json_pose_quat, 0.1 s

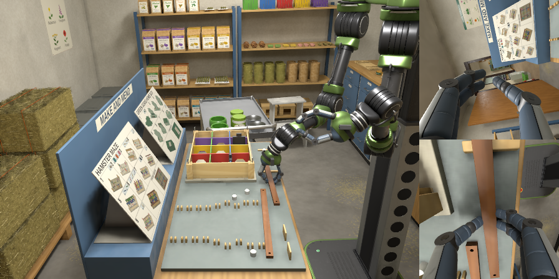R 489 103 895, -3 -3 -100, -100 1 3, 18, tips 0 -17 144, 12 18 146, -12 18 146. L 478 510 1322, 99 -16 0, 5 33 -94, 12, tips 0 15 145, 12 -14 147, -12 -14 147. Base. Camera 734 1461 1710, 2 -91 -40, -100 0 -4
{"right": {"position": [0.489, 0.103, 0.895], "rotation": [0.023, 0.705, -0.709, 0.002], "gripper": 0.018, "thumb": [0.000, -0.017, 0.144], "index": [0.012, 0.018, 0.146], "middle": [-0.012, 0.018, 0.146]}, "left": {"position": [0.478, 0.510, 1.322], "rotation": [0.542, -0.363, 0.609, -0.452], "gripper": 0.012, "thumb": [0.000, 0.015, 0.145], "index": [0.012, -0.014, 0.147], "middle": [-0.012, -0.014, 0.147]}, "base": [0.000, 0.000, 0.000]}

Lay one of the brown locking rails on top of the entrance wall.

{"right": {"position": [0.489, 0.103, 0.898], "gripper": 0.003, "thumb": [0.000, 0.004, 0.135], "index": [0.012, 0.000, 0.139], "middle": [-0.012, -0.001, 0.139]}, "left": {"rotation": [0.541, -0.363, 0.609, -0.452], "thumb": [0.000, 0.014, 0.145], "middle": [-0.012, -0.015, 0.146]}}
